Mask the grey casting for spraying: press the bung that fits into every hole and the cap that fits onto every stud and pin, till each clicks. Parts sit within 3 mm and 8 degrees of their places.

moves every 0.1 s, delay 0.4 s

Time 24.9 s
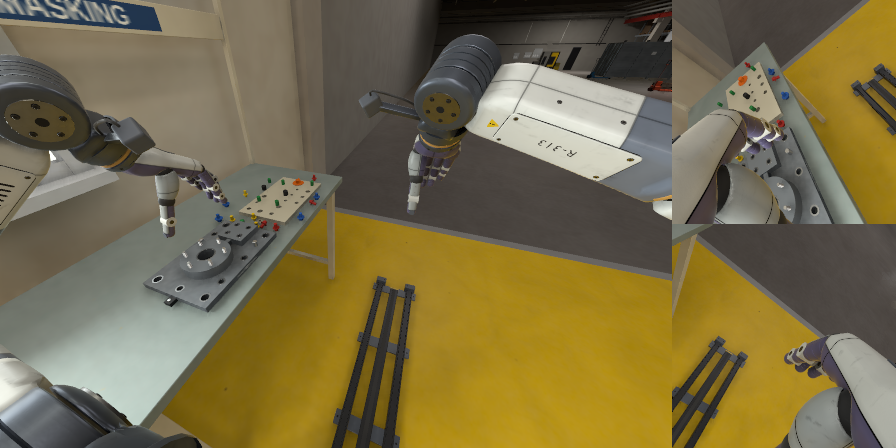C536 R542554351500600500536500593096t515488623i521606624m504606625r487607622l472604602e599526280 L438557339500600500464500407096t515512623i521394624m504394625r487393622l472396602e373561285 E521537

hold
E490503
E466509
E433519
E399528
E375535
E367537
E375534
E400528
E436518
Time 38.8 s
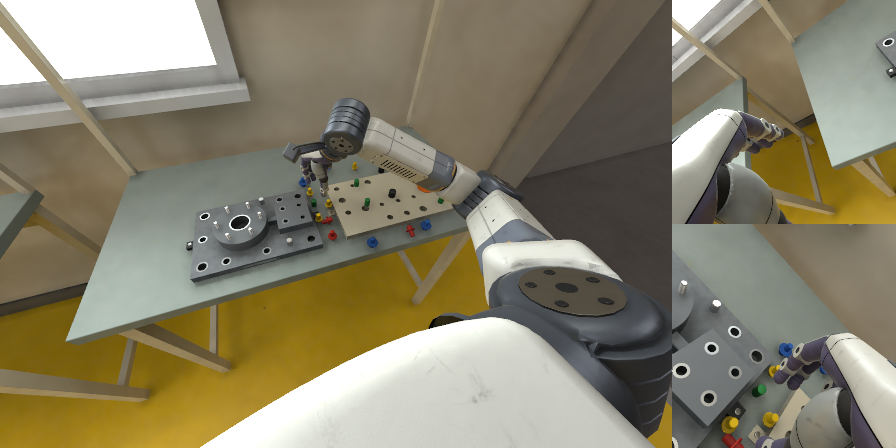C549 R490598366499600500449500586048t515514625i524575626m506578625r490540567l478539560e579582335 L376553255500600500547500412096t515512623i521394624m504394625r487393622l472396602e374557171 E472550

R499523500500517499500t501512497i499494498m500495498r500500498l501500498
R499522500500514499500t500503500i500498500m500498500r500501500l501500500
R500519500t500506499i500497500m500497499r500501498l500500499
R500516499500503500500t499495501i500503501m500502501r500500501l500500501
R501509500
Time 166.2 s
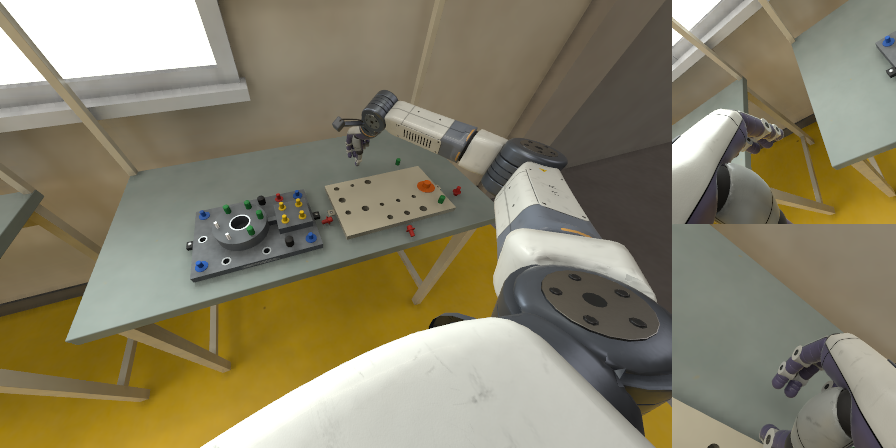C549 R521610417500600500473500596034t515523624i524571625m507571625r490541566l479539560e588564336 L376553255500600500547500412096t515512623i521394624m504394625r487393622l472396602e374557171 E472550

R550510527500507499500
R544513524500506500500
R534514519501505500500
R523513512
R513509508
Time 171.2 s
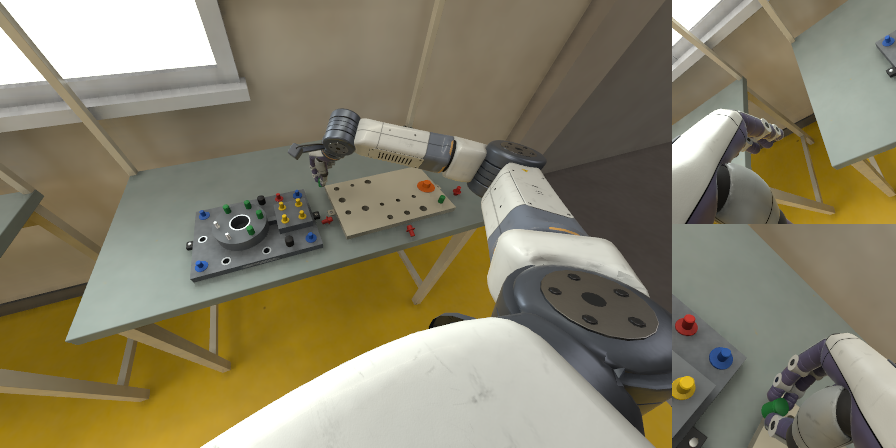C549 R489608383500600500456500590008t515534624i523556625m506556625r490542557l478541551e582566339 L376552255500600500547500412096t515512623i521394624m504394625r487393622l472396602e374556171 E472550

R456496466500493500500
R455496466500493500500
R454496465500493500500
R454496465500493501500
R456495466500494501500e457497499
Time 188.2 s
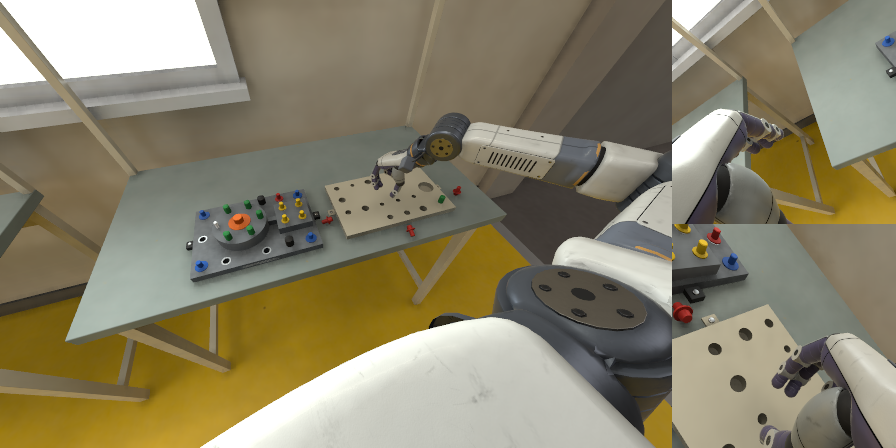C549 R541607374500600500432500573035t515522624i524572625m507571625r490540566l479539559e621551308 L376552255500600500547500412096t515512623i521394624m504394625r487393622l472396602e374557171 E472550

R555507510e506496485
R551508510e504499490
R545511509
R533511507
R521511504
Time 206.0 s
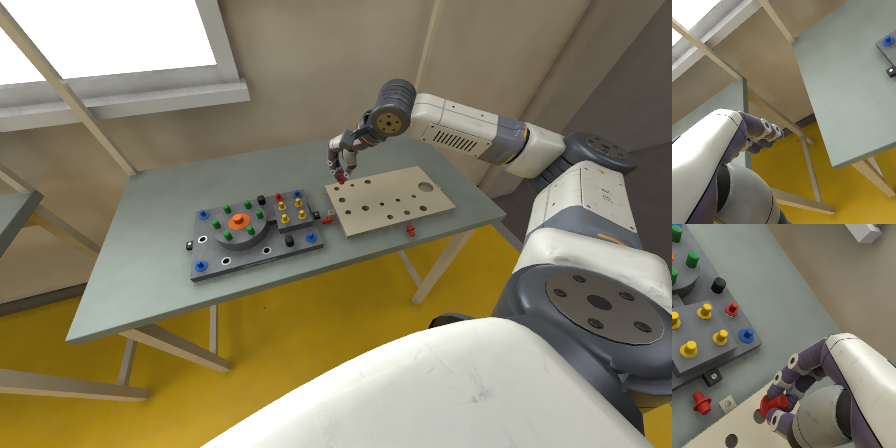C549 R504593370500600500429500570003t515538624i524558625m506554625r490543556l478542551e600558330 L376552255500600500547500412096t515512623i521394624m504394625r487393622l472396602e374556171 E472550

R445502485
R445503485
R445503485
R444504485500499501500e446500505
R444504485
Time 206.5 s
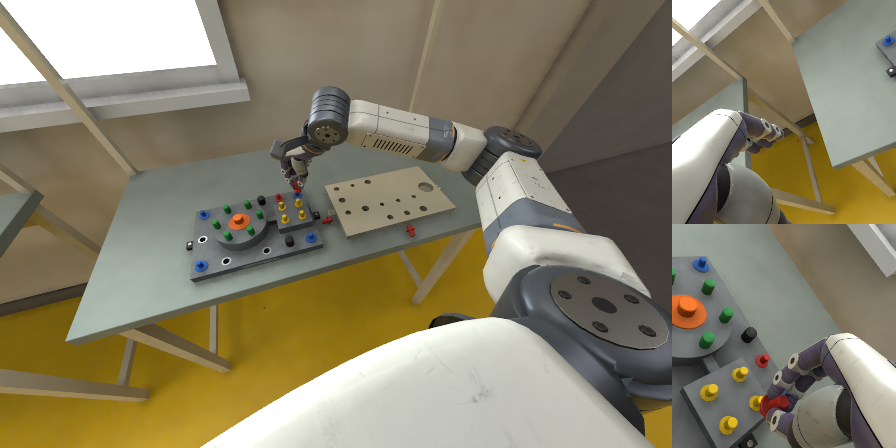C549 R476593363500600500428500569003t515538624i524558625m506554625r490543556l478542551e575562342 L376553255500600500547500412096t515512623i521394624m504394625r487393622l472396602e374557171 E472550

R445505486501499500500
R445508485i498492497
R446511486
R447514486500499501500
R451523487e455506485
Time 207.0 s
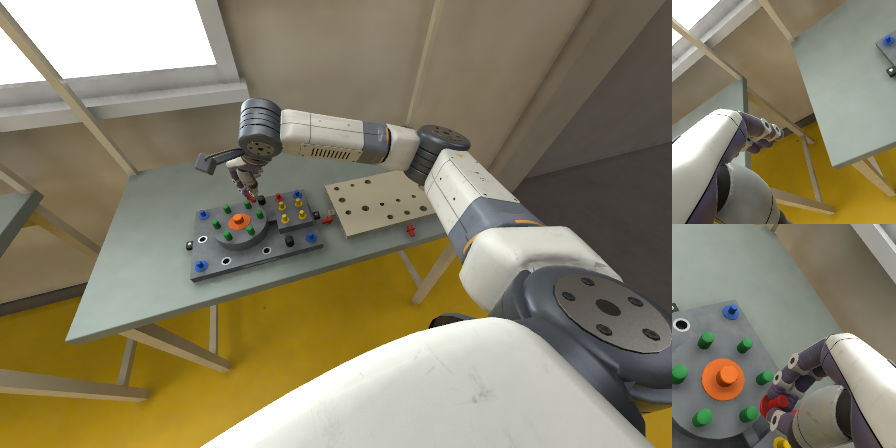C549 R447595355500600499427500568003t515538624i524558625m506554625r490543556l478542551e547563346 L376552255500600500547500412096t515512623i521394624m504394625r487393622l472396602e374556171 E472550

R456531488
R466534491
R476533494
R488527498
R495519499
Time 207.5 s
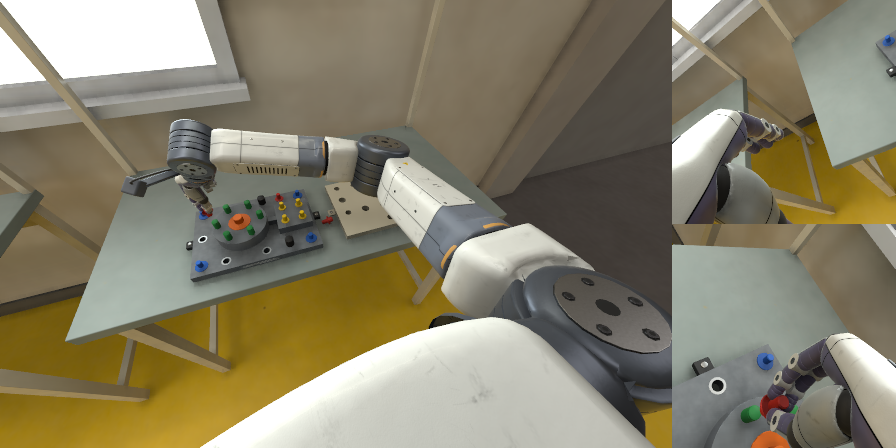C549 R420602348500600500426501567003t515538624i524558625m506554625r490543556l478542551e520565341 L376552255500600500547500412096t515512623i521394624m504394625r487393622l472396602e374556171 E472550

R499509500
hold
hold
R501506501
R501511501
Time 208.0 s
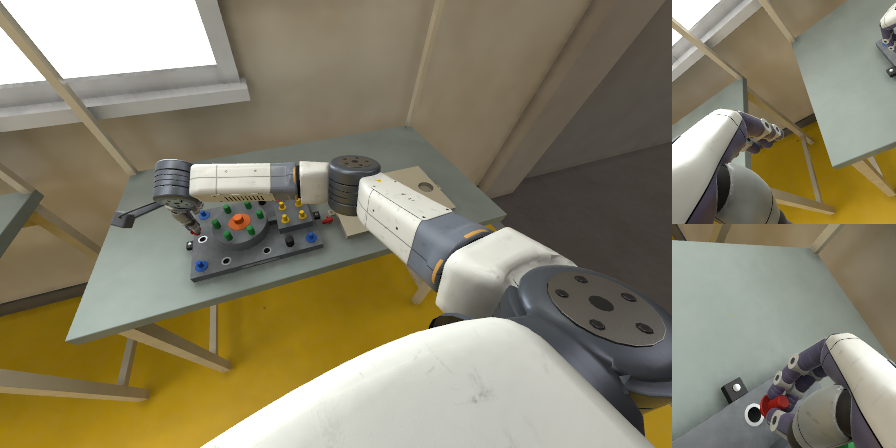C549 R409616345500600500426500567003t515538624i524558625m506554625r490543556l478542551e510571335 L376552255500600500547500412096t515512623i521394624m504394625r487393622l472396602e374556171 E472550

R501512501
R500509500
R500508500
R500507500
R501508499
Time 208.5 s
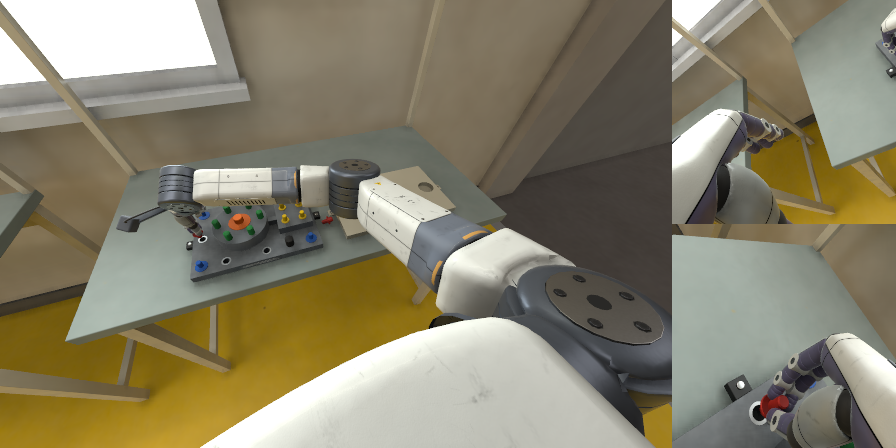C549 R409619346500600500426500567003t515538624i524558625m506554625r490543556l478542551e511573335 L376552255500600500547500412096t515512623i521394624m504394625r487393622l472396602e374557171 E472550

R501510498
R501513499
R501514499e500503499
R501513499
hold
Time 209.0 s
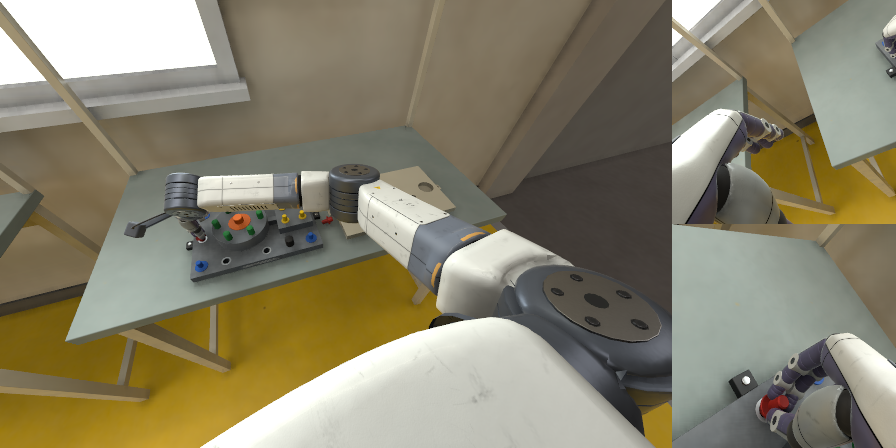C549 R409623346500600500426500567003t515538624i524558625m506554625r490543556l478542551e511575334 L376552255500600500547500412096t515512623i521394624m504394625r487393622l472396602e374557171 E472550

hold
R501505499t500506498i499497499m500498499
R501502499t500501500i500500501m500500501
R501501499t500498500i500502500m500502500
R501499499t500496500i500504500m500504500
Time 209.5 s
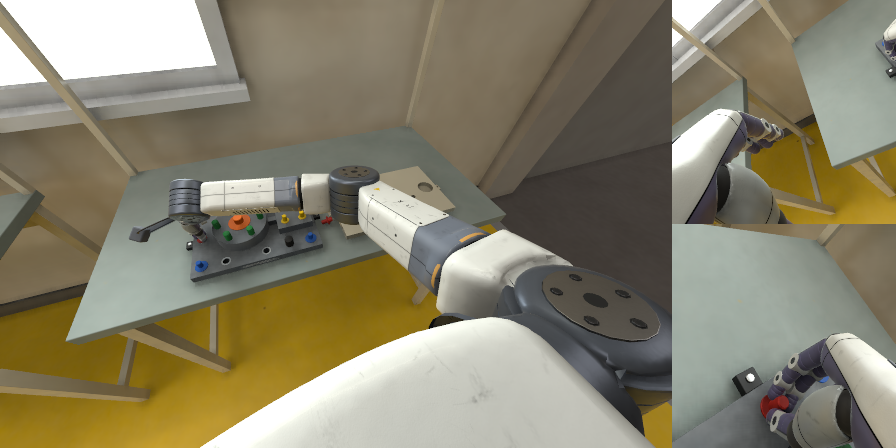C549 R408625346499600501426498567003t515538624i524558625m506554624r490543556l478542551e511576334 L376552255500600500547500412096t515512623i521394624m504394625r487393622l472396602e374557171 E472550

R501497500t500489500i500511500m500513500r500499502l500499501
R500493500t500489500i500513500m500515500r500500504l501497503
R499487500i500508500r500499504l501498505
R499482500t500497500i499500500m500503500r500497504
R500484500i500497500r500498504l500500502
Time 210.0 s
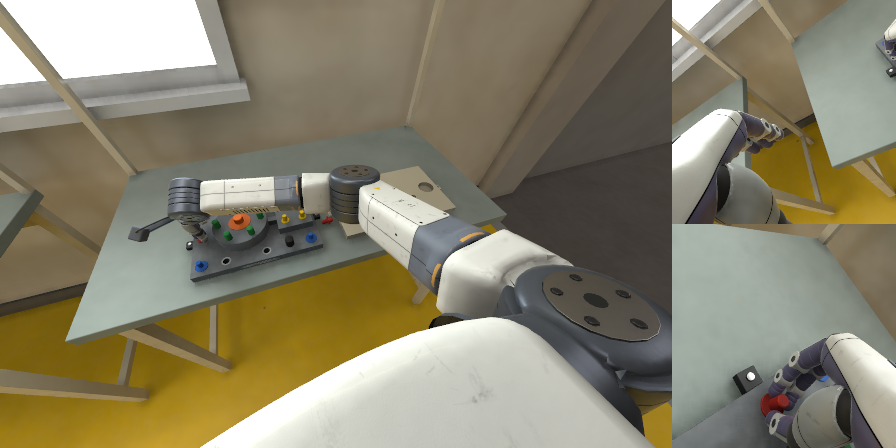C549 R409625345500600500426500567010t515535624i524562625m506558625r490543556l478542551e511575334 L376553255500600500547500412096t515512623i521394624m504394625r487393622l472396602e374557171 E472550

R501490500r500499505l500500502
R500495500r500501503
Rr500500502l500500502
Rr500500501
Rl501500502
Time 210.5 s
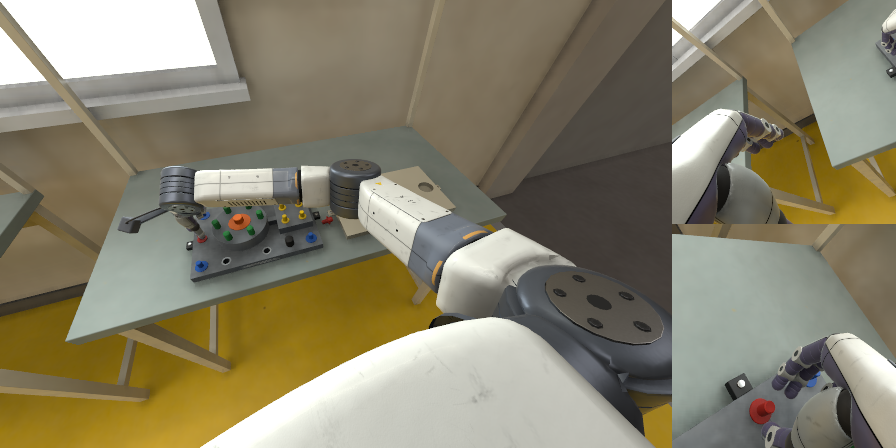C549 R409618345500600500426500567030t515525624i524569625m506570625r490540563l478539556e511573335 L376552255500600500547500412096t515512623i521394624m504394625r487393622l472396602e374557171 E472550

hold
Rt500499501i499502501m500499500
Rt500491502i498511502m499491496
Rt500478502i496523502m499477477
Rt500470499i495530498m500477462
Rt500473497i494523496m501489462
Rm501497475
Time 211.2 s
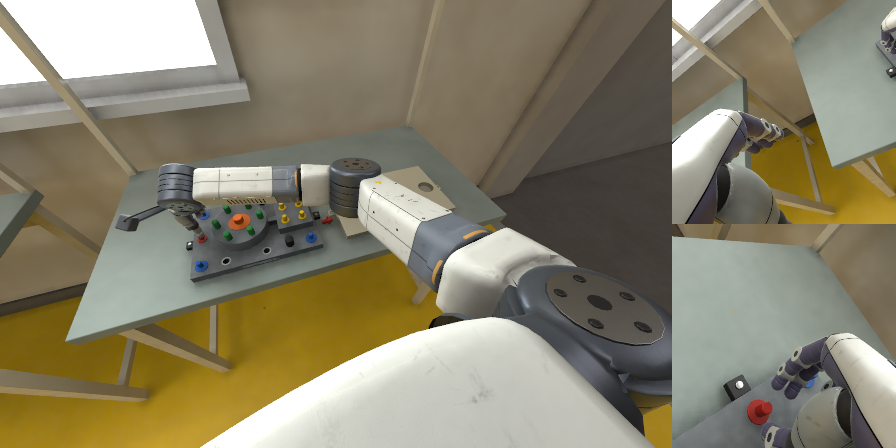C549 R409617345500600500426500567031t515524625i523571626m506569625r490540566l479539559e511572335 L376553255500600500547500412096t515512623i521394624m504394625r487393622l472396602e374557171 E472550

hold
Rm500499495
Ri499501500
hold
hold
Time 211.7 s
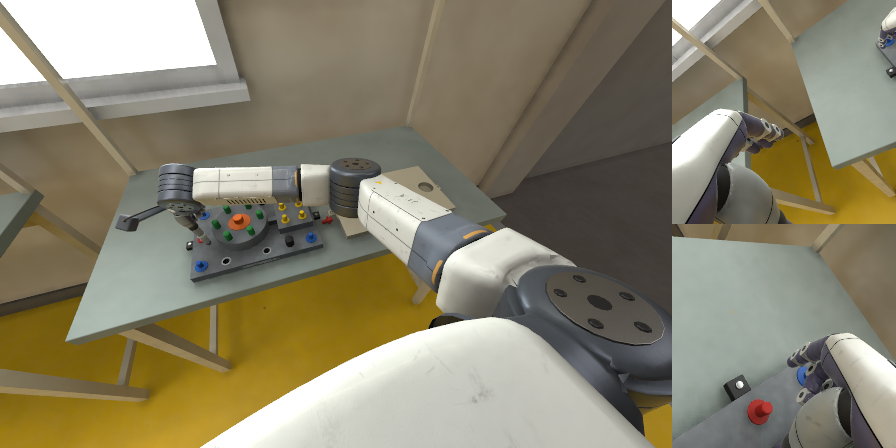C549 R409617345500600500426500567071t514489623i516605624m506544577r490540566l479539559e511572335 L376553255500600500547500412096t515512623i521394624m504394625r487393622l472396602e374557171 E472550

hold
R502495500t501516502i500488502
R505489501500501499500
R513482503500503499500t500513500i500486500
R523478506501505499500t500509500i500489500
R535478508501507498500t500511500i500489500e526489514
R544480510501509498500t500513500i500487500e533487516
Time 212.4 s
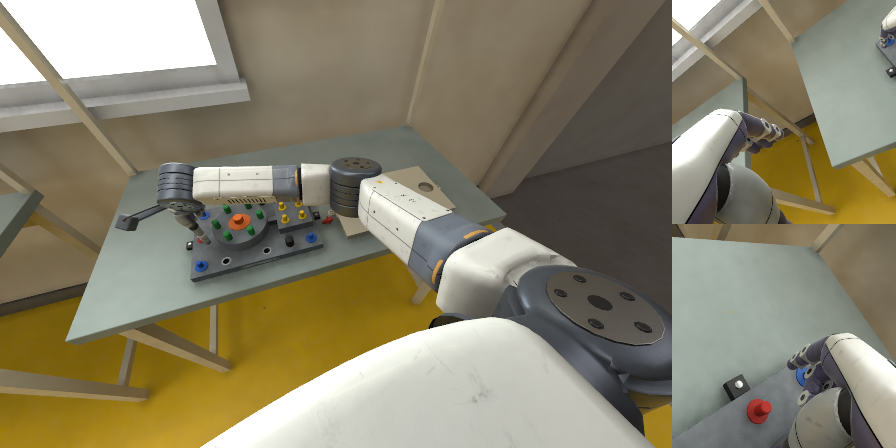C549 R410616345500600500426500567059t515497625i515598625m506544574r490540566l479539559e511572335 L376553255500600500547500412096t515512623i521394624m504394625r487393622l472396602e374557171 E472550

R549485511501510497500t500510500i500488500
R552490512501511497500t500509500i500488500
R553495512501512497500t500509500i500493500
R553498512501513496500t500508500i500495500
R552502512501513496500t500504500i500496500e538497506
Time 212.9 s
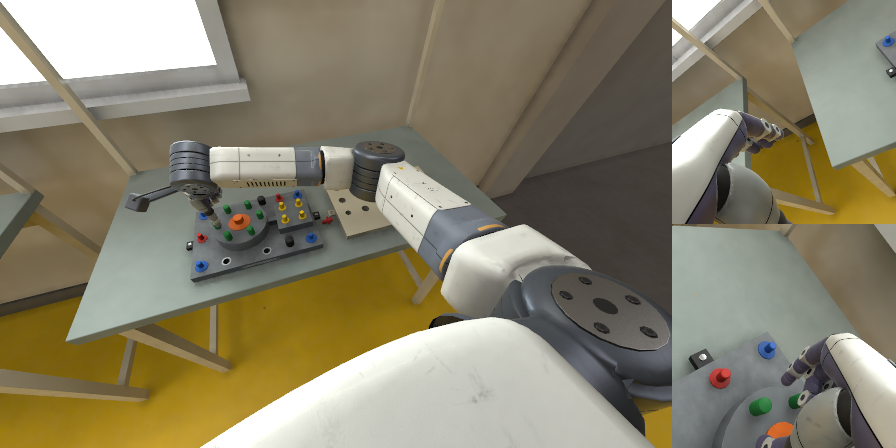C549 R425606349502600502434500575030t515516625i515578625m506544574r490540566l479539559e521567341 L376553255500600500547500412096t515512623i521394624m504394625r487393622l472396602e374557171 E472550

R552504512501512496500t500502499i500496499
R553507512501512496500t500507498i500491498m500500498r500500498l500500499
R552509512501512496500t500501500i500499500m500500501r500501500l500500501
R552513512502512497500m500500501r500500501l500500501
R550517512502512497500r500500501
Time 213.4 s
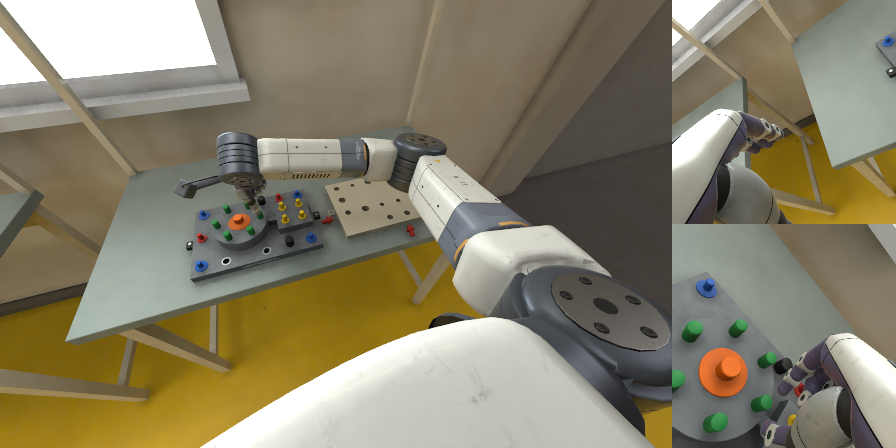C549 R452604355508600503452501588014t515526625i515568626m506544574r490540566l479539559e541566345 L376553255500600500547500412096t515512623i521394624m504394625r487393622l472396602e374557171 E472550

R548523511501511497500e536504494
R544526510501510497500
R537527508501508497500
R528526506501506498500
R517521504500503499500
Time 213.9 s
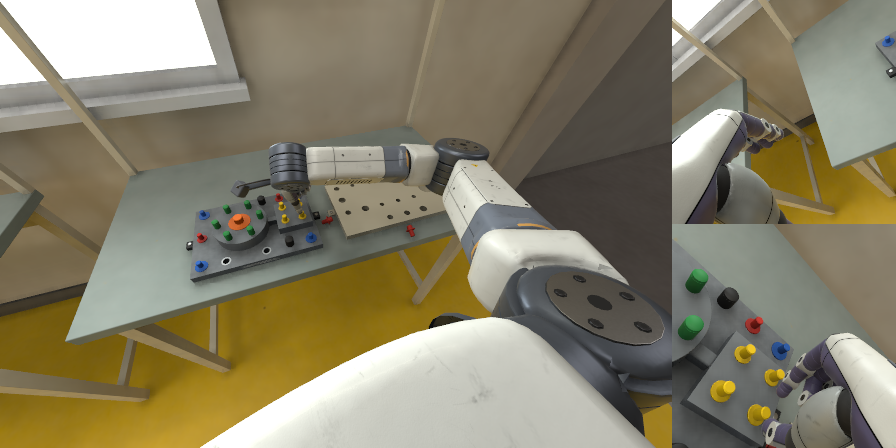C549 R479610361513599504471500596012t515528625i516566625m506543574r490540566l479539560e561568345 L376552255500600500547500412096t515512623i521394624m504394625r487393622l472396602e374557171 E472550

R509515502500502499500
R503508501
hold
hold
hold
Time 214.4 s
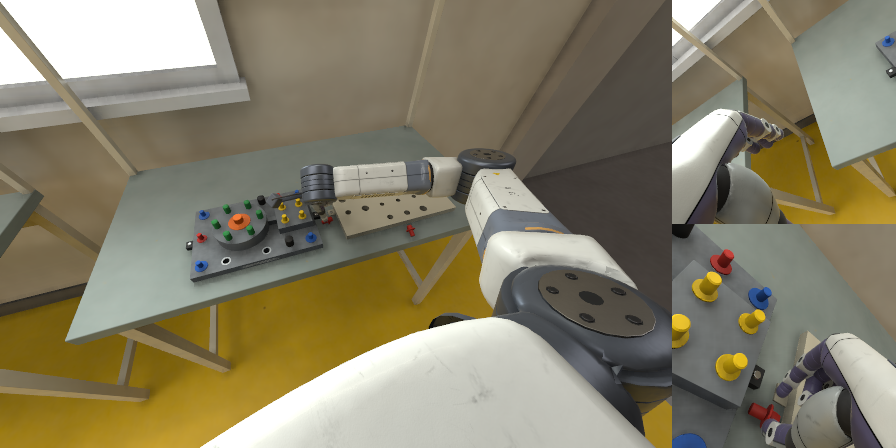C549 R494623364517599503482500598012t515528625i516566625m506543574r490540566l479539560e574571341 L376552255500600500547500412096t515512623i521394624m504394625r487393622l472396602e374557171 E472550

R500507500
R500513500
R500515500
R500512501
R500509500
R500505500
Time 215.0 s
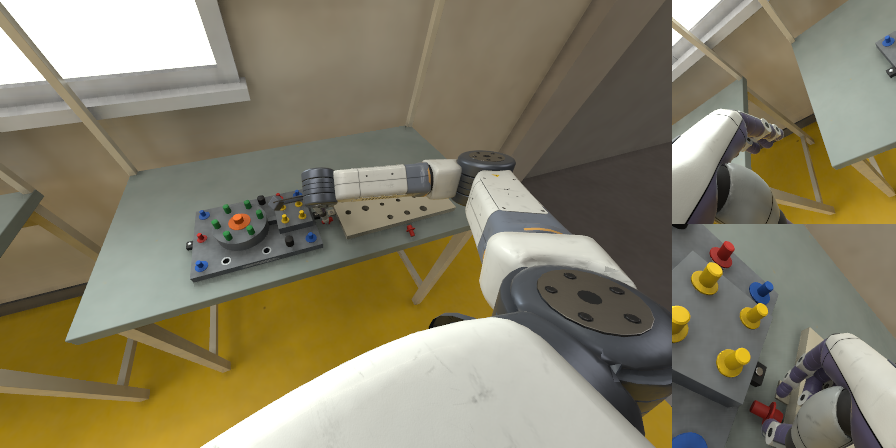C549 R494625364517598503482500598012t515528625i516566625m506543574r490540566l479539560e574572341 L376552255500600500547500412096t515512623i521394624m504394625r487393622l472396602e374556171 E472550

R500502500
hold
hold
Rt500506500i500496500
hold
